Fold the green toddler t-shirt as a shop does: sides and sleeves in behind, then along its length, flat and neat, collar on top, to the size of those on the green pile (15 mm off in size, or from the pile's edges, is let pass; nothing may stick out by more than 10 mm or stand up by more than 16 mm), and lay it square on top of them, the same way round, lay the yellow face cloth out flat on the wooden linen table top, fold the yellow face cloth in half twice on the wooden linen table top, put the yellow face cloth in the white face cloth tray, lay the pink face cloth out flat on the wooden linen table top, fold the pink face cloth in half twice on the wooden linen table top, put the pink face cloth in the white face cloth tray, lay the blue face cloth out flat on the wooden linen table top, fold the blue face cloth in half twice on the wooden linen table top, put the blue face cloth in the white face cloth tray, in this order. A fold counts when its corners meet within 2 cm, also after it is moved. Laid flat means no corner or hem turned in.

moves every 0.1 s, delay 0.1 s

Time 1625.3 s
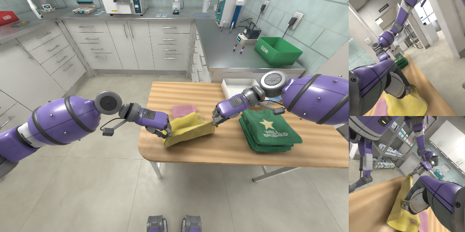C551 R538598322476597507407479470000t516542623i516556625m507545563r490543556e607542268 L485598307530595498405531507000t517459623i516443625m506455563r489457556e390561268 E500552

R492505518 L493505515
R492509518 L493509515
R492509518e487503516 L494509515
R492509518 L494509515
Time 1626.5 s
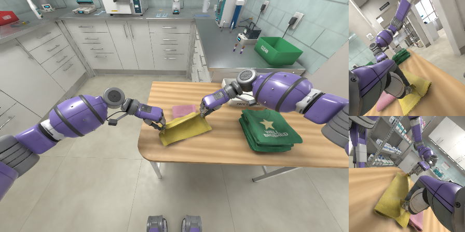C551 R530608339476597507407479470000t516542623i516556625m507545563r490543556e592549282 L479610322531595498405531507000t517459623i516443625m506455563r489457556e396566271 E500552

L499504502
R500500500
hold
hold
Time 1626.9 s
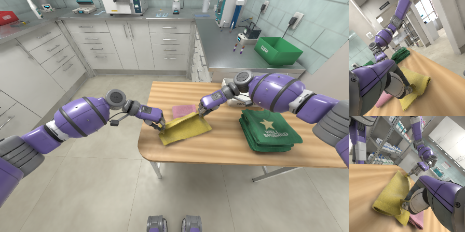C551 R529610341476597507407479470000t516542623i516556625m507545563r490543556e590550284 L478613323531595498405531507000t517459623i516443625m506455563r489457556e397567272 E500552

hold
hold
R503493495 L501493497e497494500
R505486489 L503487493e494492500
R506482486 L504483491e493492499
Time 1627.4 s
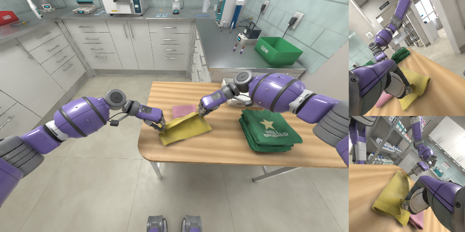C551 R530610340476597507407479470000t516542623i516556625m507545563r490543556e591550283 L479612323530595498405531507000t517459623i516443625m506455563r489457556e397567271 E500552

R505483485 L504484490e493494498
R505482487 L503482492
R506485486 L503485491
R508491481 L505488488
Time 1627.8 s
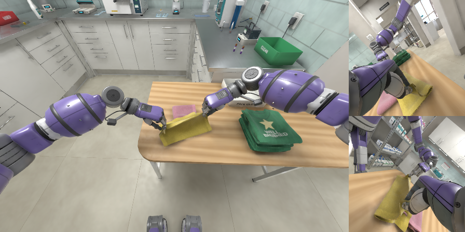C551 R532603335477597507407480470000t516542623i516556625m507545563r490543556e597546279 L480606319530595498405530507000t517459623i516443625m506455563r489457556e394564271 E500552

R510499475e517494482 L506491484
R511505472e517495480 L506493483
R511505472 L506494483499500499500
R510506471 L507495483
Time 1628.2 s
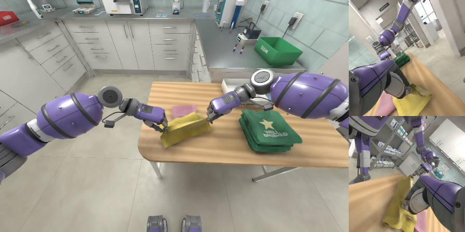C551 R536602324476597507407480470000t516542623i516556625m507545563r490543556e606543269 L483601313530595498405531507000t517459623i516443625m506455563r489457556e391562269 E500552

R509504474 L506495484
R504500489 L503496493
R498495505 L499498502
R494492515 L497500508
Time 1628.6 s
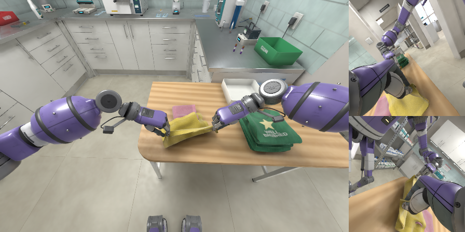C551 R539602317476597507407479470000t516542623i516556625m507545563r490543556e609543265 L484599308531595498405531507000t517459623i516443625m506455563r489457556e390562268 E500552

R493493517 L497501509
R493499517 L496504511
R493505518 L494507513
R493508519 L493509515
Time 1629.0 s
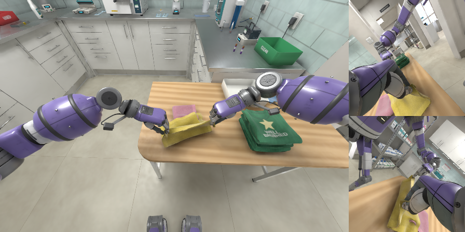C551 R536601323476597507407479470000t516542623i516556625m507545563r490543556e606544269 L483600312531595497405531507000t517459623i516443625m506455563r489457556e391562269 E500552

R493510519e486504517 L494509516
R493511517 L495512515
R494512515 L495515512
R495512513500500500500 L496518510
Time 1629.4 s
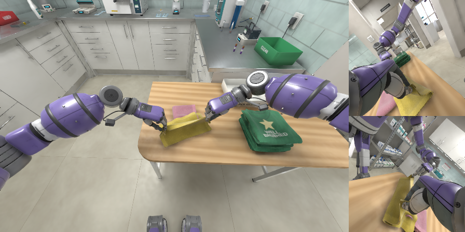C551 R534604330476597507407479470000t516542623i516556625m507545563r490543556e600546275 L481604318531595497405531507000t517459623i516443625m506455563r489457556e393564270 E500552

R495512513 L496517510
R495512513 L496517511501500501500
R495512511 L496516510e506503505
R496508507 L498511506
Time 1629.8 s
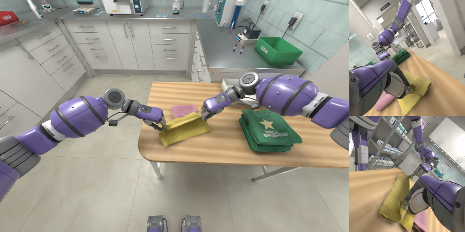C551 R531609335476597506407479470000t516542623i516556625m507545563r490543556e595549280 L479611322531595498405531507000t517459623i516443625m506455563r489457556e396567271 E500552

hold
L500500500
L500500500500500500500
hold
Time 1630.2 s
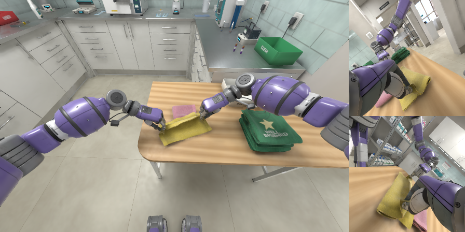C551 R530611337476597507407479470000t516542623i516556625m507545563r490543556e593550281 L478613323531595498405531507000t517459623i516443625m506455563r489457556e397567272 E500552

R500500501
R500501505498500499500 L501501502500499500500
R499502508497500499500 L501503504500497501500
R498502511496500499500 L501504506500497502500
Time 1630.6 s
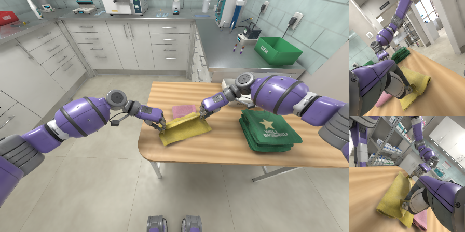C551 R530611338477597505407479471000t516542623i516556625m507545563r490543556e592550282 L479614324531595498405531506000t517459623i516443625m506455563r489457556e397567272 E500552

R499502511496501499500 L501504506500497502500
R499502511495501498500 L502504506500497501500
R499503510496501498500 L502504506500496501500
R498504509497500499500 L501505506
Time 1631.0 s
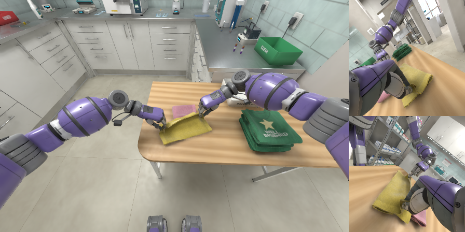C551 R530612342479598499406479473000t516542623i516556625m507545563r490543556e586551286 L479616327528596499404529502000t517460623i516443625m506455563r489457556e398567273 E500552

R499505508 L501506506
R499506508 L500506505
R499506508 L500505505t500486495i503517494
R500504506t501511496i502487495m500500502r500499502 L499504503t499490496i502513495
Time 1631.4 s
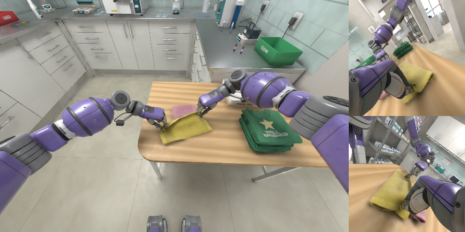C551 R530614346479598497406479473000t516542623i516556625m507545563r490543556e580552290 L479618329528596500404528500000t517460623i516443625m506455563r489457556e400568274 E500552

R501501503t500500499i501497499m500499504r500499505 L498502501t499491497i502512496
R502499501t499493501i499503501m500499509r500497507 L497500500t498494498i501508497m500500502r501501502
R503499501t499492501i499504501m500499506r500498507 L497499500t498501499i500502499m500501506r501501505
R503500502t499489501i499507500r500499505 L497500500t498508500i499495500m500503508r501502509
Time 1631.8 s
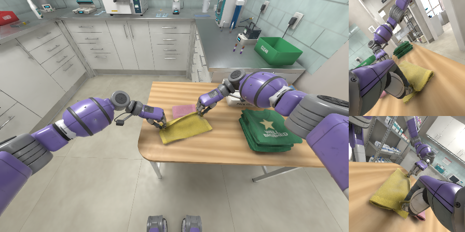C551 R530615347479598497406479473000t515536624i516559625m507544570r490540563e578552291 L478618329528596500404528500000t517461624i516443625m506455565r490458558e400569274 E500552

R503500502t500495501i500503500m499500502r500500503 L497500500t498506501i500497501m500501508r500502508
R502500502t500495500i499505500 L497500500t499510501i499491501r500501505
R502499502t500498500m500500502 L497499500t499504501i499496500m500500502
R501496505t500496500i499505500m500500502 L496496503t500506500i500494499m500500502r500500501
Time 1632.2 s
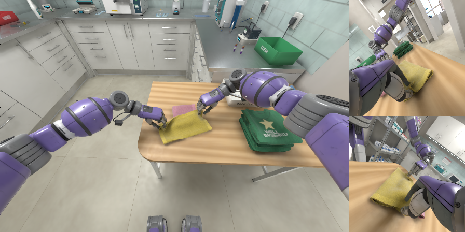C551 R531615348479598497406479473009t515530624i515563625m506544572r490540566e578552291 L477618329528596500404528500008t515469624i515437626m507456573r490460565e400568273 E500552

R501492508t500498500i500502500m500500502 L494493507t500501500i500499500
R501490510t500496500i500504500 L494491509t500505500i500495500
R502489511t500498500i500502500 L493489509t500503500i499498500
R505484509t500497500i500504500 L491485507t500504500i500496500
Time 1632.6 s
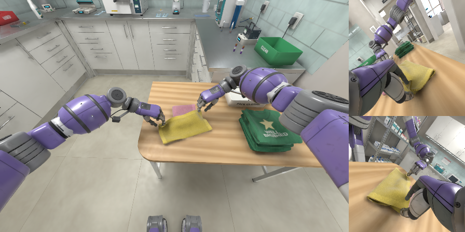C551 R532612351479598497406479473014t515526624i515567625m506544574r490540566e575551293 L475616332528596500404528500014t515473624i515433625m507457574r490460566e399567274 E500552

R508480506i500502500e502486503 L487480505t500502500i500498500
R510477505t501498500i500502500 L486477503t500502500i500498500
R511477505t501498500i500502500 L486476503t500502500i500498500
R511477505t500498500 L486477502e491486500
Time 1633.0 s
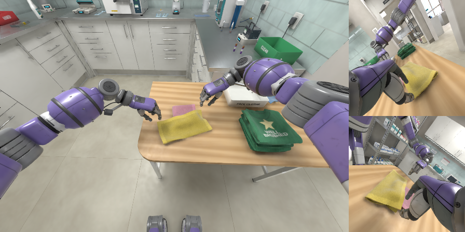C551 R535602354479598497406479473018t515524624i515570625m506544574r490540566e574545295 L469606334528596500404528500019t515476624i515430625m507457574r490460566e396563275 E500552

R511478505 L486478503e491486500
R506486503 L491486501
R502495500 L497495500
hold
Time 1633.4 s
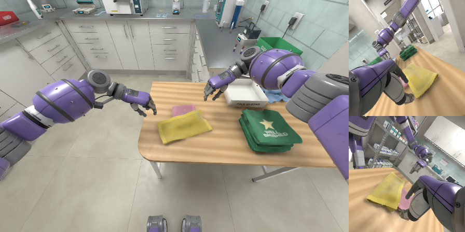C551 R538596355479598497406479473020t515522624i515571625m506544574r490540566e575542296 L466600335528596500404528500020t515477624i515429625m507457574r490460566e394559274 E500552

hold
R498503499500502502500t500501500i500499500 L503503501500499502500
R495505498500504503500t500502500i500497500 L505505501500497504500t501499500
R494509497500506505500t500504499i500496499 L509508501499494506500t500499500i499501500
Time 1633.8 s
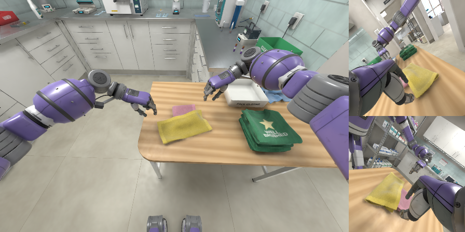C551 R538597355477597498406478475019t515523624i515571625m506544574r490540566e576542295 L466601335526596500404526499020t515477624i515429625m507457574r490460566e394559275 E500552

R492511497501507506500t500502500i500498500 L510511502499493507500t500498500i500502500
R492516497500509507500t500502500i500498500 L512514503500493507500t500496499i500504499r500500499
R493519497500509507500t500505499i500495499m500500498r500500498 L513515504500492508500t500498500i500502500r499500500
R494522498500509507500t500503500i500497500m500499500r500500501 L514517504499492508500t500497500i500503500r500500499
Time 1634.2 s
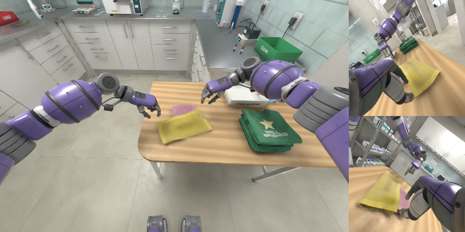C551 R534602354470595501406470485015t515526624i516568625m506544574r490540566e580547291 L470606336517599501402517490016t515474624i515431625m507457574r490460566e395559276 E500552

R495523498501509507500i500498500m500500501r500500501 L515518504499492508500t501494499i501506499m500500497r500499498
R495524499501507506500t500505499i500495499m500500499r500500499 L514519505499493508500t500501500i500501500m499500500r500500501
R496524499500504504500t500502500i500498500m500501500r500501500 L513519505499493507500t500497499i500503499m499500500r500500501
R497523500i500498500 L512518505499494506500t499502501i499499501m500500502
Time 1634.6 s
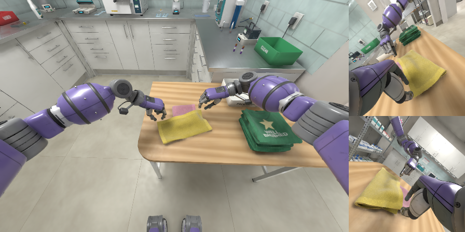C551 R532611353462592505408462495007t515531623i516563624m506543573r490540565e583554287 L475613338505600501402505479011t515472624i516434625m506457573r490460565e400561280 E500552

R497519500t500498501i500502501r500500501 L509515504499495505500t500498500i500501500m500500501
R496512500t500501500i500499500 L505509502t500494499i500506499m500500498r500500498
R495505500t500506499i500494499m500500499r500500498 L502503501t500501500i500499500m500499500r500500501
R493500499t500501500i500499500m500500501r500499500e502497501 Lm500500501r500500501
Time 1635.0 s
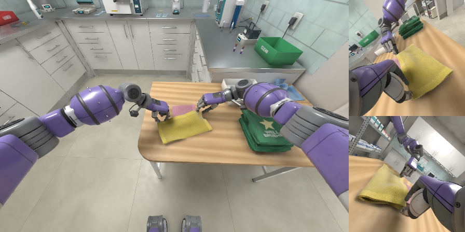C551 R530618353461592505408461495006t515532624i516562625m506544573r490540566e578559288 L478618339500600500404500473007t515468623i516437625m506457573r490460565e404562282 E500552

R492500499t500498501i500502501 Lm500500502r500500501
R493500499t500497501r500500501
R494499500i499501500
R496498499
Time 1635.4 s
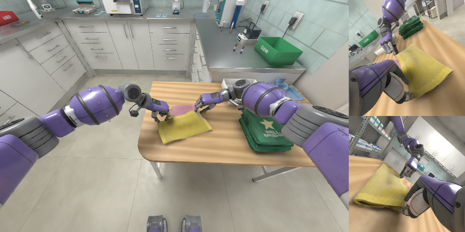C551 R527618353461592505408461495008t515531624i516563626m506544575r490540566e579558288 L478618339500600500404500473012t515472624i515434625m506457574r490460566e404562282 E500552

R499496500
R500494500
R500494500t500501500
R500494500
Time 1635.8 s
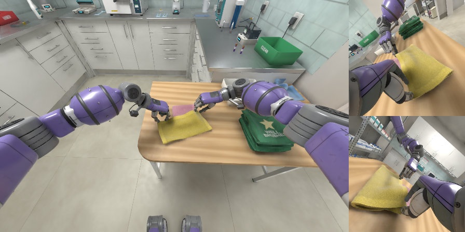C551 R527616353461592505408461495007t515531624i515562625m506544575r490540566e579557288 L478618339500600500404500473013t515472624i515434625m506457574r490460566e404562282 E500552

R500495500
hold
R500499500
hold
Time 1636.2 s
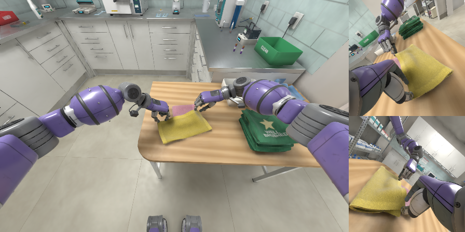C551 R527614353461592505408461495006t515531624i515562625m506544575r490540566e581557288 L478618339500600500404500473013t515472624i515434625m506457574r490460566e404562282 E500552

hold
R500497500
R500494500500499499500t500499500
R500491500500498497500
R500490500500497497500i500501500
